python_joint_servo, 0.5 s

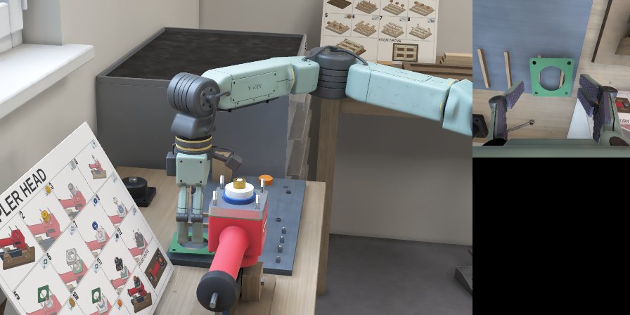R joints 45 94 -88 87 -85 92 -128, 794 -12 45, 0 0 -100, 16 99 0, 95. Torso joints 601. Base. Camera 869 1217 628, -11 -93 -34, -99 11 3
arm.servo_j([0.784, 1.648, -1.541, 1.518, -1.492, 1.605, -2.239])
arm.gripper.move(0.095)
torso.move(0.601)
base.move(0.000, 0.000, 0.000)

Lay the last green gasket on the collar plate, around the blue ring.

arm.servo_j([0.787, 1.618, -1.571, 1.534, -1.521, 1.572, -2.230])
